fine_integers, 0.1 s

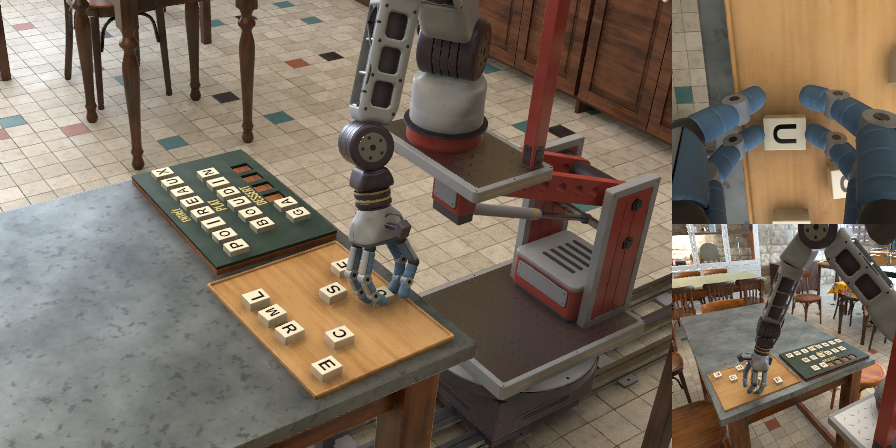R 691 348 33, 1 35 -94, 100 -2 1, 25, tips 18 -21 145, 18 20 145, -18 25 146, -18 -25 146. Base. Camera 1491 1342 936, -49 -70 -52, -83 55 4
69139,34829,3323,-20489,-20182,-3718,2520,1842,-2129,14542,1842,1991,14481,-1842,2540,14628,-1842,-2490,14613,0,0,0

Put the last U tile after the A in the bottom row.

69126,34530,5323,-20486,-20186,-3722,3419,1842,-2553,14617,1842,2513,14596,-1842,2488,14652,-1842,-2474,14649,-11,0,0
